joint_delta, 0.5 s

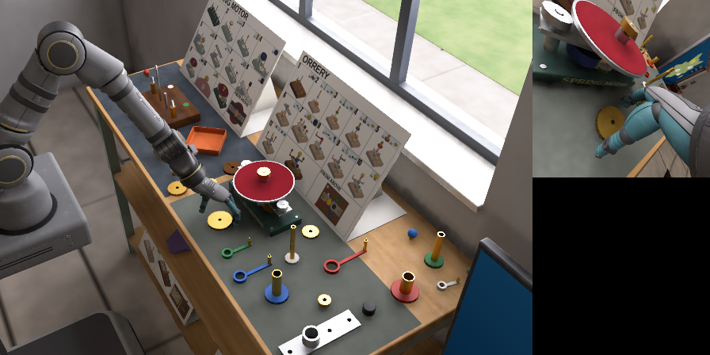R joints -4 34 -19 120 -90 14 130, 466 -159 24, 0 0 -100, 60 -80 0, 80, tips 13 -7 104, 20 86 105, 5 86 106. Torso joints 526. Base. Camera 41 -1087 1043, 38 64 -66, 86 -52 0

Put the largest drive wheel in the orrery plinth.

R497513498496475497531499t500501500i500500500m500501500 B500500500
